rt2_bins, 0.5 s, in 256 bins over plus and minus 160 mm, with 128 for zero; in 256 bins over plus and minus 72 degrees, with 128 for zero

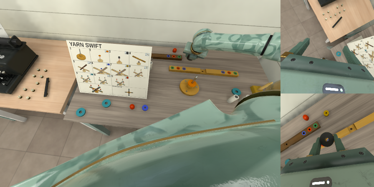R 459 -512 131, 35 -36 -86, -73 -68 -1, 41. L 419 383 333, 47 18 -86, 35 -94 -1, 110. Base. Camera 100 -25 638, 43 -18 -89, -39 -92 0

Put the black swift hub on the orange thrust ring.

0 56 168 155 128 128 116 184 128 128 128 128 128 128 0 128 128 128
